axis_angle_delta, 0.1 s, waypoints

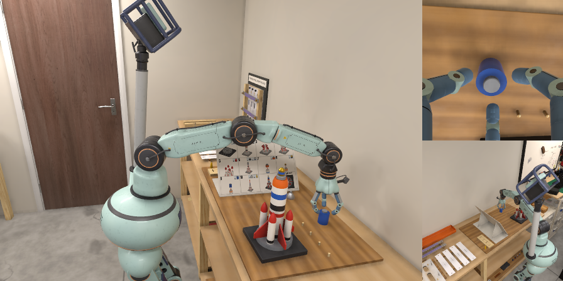R 678 -207 942, 8 -3 -100, -46 -89 0, 54, tips 0 -35 146, 30 18 146, -30 18 146. Base. Camera -27 -1071 1595, 22 91 -34, 97 -23 2

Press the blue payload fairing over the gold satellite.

position: 0.0 0.0 -1.8; rotation: -0.92 -0.27 -0.30 0.2; gripper: 4.1; thumb: 0.0 0.7 -0.2; index: -0.9 -0.6 -0.3; middle: 0.9 -0.6 -0.3
base: 0.0 -0.1 0.0
